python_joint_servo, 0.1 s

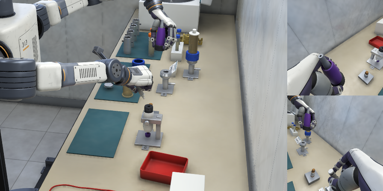R joints 118 49 -122 118 -97 14 -132, 516 -42 199, 0 50 -87, 78 54 31, 4, tips 15 32 124, 16 57 125, 7 44 68, -10 41 61, -21 40 55. L joints 99 69 -86 101 108 -60 20, 550 255 236, -13 -39 -91, -94 34 -1, 31, tips 14 -23 124, 24 -70 125, 6 -70 125, -10 -43 55, -22 -42 50. Torso joints 596. Camera 712 -1379 897, -12 87 -47, 99 15 2
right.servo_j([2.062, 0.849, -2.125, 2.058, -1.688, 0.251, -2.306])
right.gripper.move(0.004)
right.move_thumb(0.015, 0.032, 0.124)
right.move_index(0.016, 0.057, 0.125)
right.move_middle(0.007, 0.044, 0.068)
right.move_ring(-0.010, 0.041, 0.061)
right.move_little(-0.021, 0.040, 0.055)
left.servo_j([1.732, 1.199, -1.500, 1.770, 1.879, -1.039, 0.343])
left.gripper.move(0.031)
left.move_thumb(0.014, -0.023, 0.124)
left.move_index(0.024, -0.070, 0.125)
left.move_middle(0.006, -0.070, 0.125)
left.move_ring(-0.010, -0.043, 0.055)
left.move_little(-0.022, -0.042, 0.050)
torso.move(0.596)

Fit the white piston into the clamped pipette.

right.servo_j([1.943, 0.906, -2.032, 2.049, -1.869, 0.265, -1.930])
right.gripper.move(0.000)
right.move_thumb(0.015, 0.037, 0.123)
right.move_index(0.016, 0.053, 0.124)
left.gripper.move(0.016)
left.move_thumb(0.017, -0.056, 0.112)
left.move_index(0.022, -0.053, 0.120)
left.move_middle(0.006, -0.054, 0.119)
left.move_ring(-0.011, -0.042, 0.056)
